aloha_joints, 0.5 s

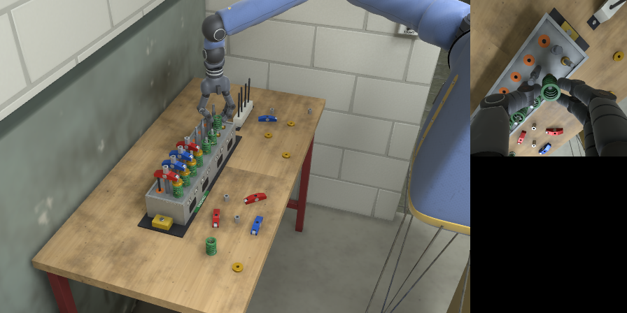R joints 98 34 -116 80 -70 11 -84, 882 -294 177, -2 1 -100, -77 -64 1, 25, tips 0 -23 176, 15 24 178, -15 24 178. Torso joints 882. Base. Camera 251 1156 1162, 29 -75 -60, -93 -36 0
[1.703, 0.600, -2.029, 1.403, -1.219, 0.185, -1.458, 0.16, 0.000, -0.023, 0.176, 0.015, 0.024, 0.178, -0.015, 0.024, 0.178, 0.882, 0.000, 0.000, 0.000]

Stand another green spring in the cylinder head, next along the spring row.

[1.665, 0.594, -2.032, 1.385, -1.189, 0.163, -1.464, 0.07, 0.000, -0.014, 0.173, 0.015, 0.017, 0.176, -0.015, 0.017, 0.176, 0.882, 0.000, 0.000, 0.000]
